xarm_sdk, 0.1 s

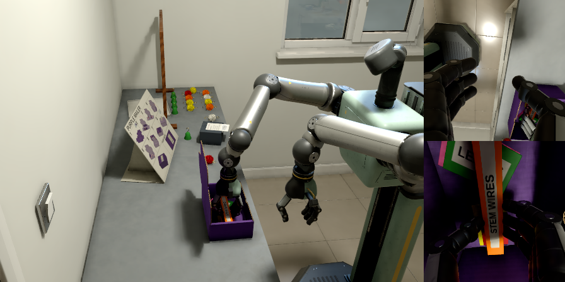R 585 13 48, -1 1 -100, -100 0 1, 23, tips 0 -22 145, 23 19 146, 0 18 146, -23 18 147. L 413 241 197, 0 1 -100, 100 0 0, 49, tips 0 34 145, 23 -33 146, 0 -32 146, -23 -32 146. Base. Camera 811 1121 981, -13 -86 -49, -99 14 1
right.set_servo_cartesian([584.9, 13.4, 48.3, 179.6, 0.6, -90.2])
right.set_gripper_position(156)
right.move_thumb(0.0, -22.4, 144.9)
right.move_index(23.0, 18.6, 146.3)
right.move_middle(0.0, 18.4, 146.1)
right.move_ring(-23.0, 17.9, 146.9)
left.set_servo_cartesian([412.6, 240.5, 196.5, -179.8, -0.5, 90.2])
left.set_gripper_position(329)
left.move_thumb(0.0, 34.4, 144.6)
left.move_index(23.0, -32.5, 146.3)
left.move_middle(0.0, -32.0, 146.5)
left.move_ring(-23.0, -32.4, 146.5)
base.move(0.0, 0.0, 0.0)

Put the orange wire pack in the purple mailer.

right.set_servo_cartesian([585.2, 13.0, 48.9, 179.6, 0.6, -90.2])
right.set_gripper_position(58)
right.move_thumb(0.0, -18.9, 143.9)
right.move_index(23.0, 16.1, 145.8)
right.move_middle(0.0, 16.4, 145.6)
right.move_ring(-23.0, 15.4, 146.4)
left.set_servo_cartesian([412.6, 240.7, 196.5, -179.8, -0.4, 90.2])
left.set_gripper_position(330)
left.move_thumb(0.0, 34.8, 144.9)
left.move_index(23.0, -32.8, 146.3)
left.move_middle(0.0, -31.4, 146.8)
left.move_ring(-23.0, -32.2, 146.3)
